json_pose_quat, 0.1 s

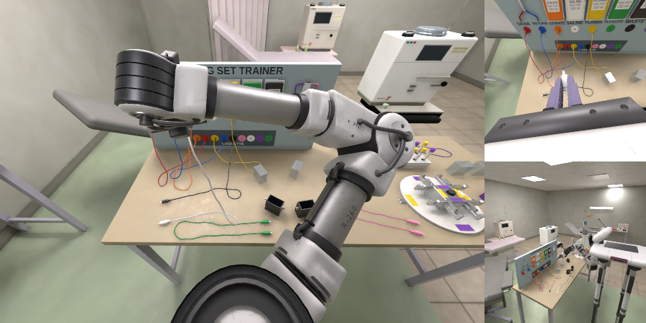R 624 141 386, 71 12 -69, 24 -97 7, 10. Base. Head 0 45. Camera 251 0 628, 71 0 -71, 0 -100 0
{"arm": {"position": [0.624, 0.141, 0.386], "rotation": [0.014, -0.910, -0.125, -0.394], "gripper": 0.010}, "base": [0.000, 0.000, 0.000], "head": [0.001, 0.786]}

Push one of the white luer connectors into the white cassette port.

{"arm": {"position": [0.641, 0.103, 0.334], "rotation": [0.016, -0.932, -0.104, -0.346], "gripper": 0.000}, "head": [0.003, 0.786]}
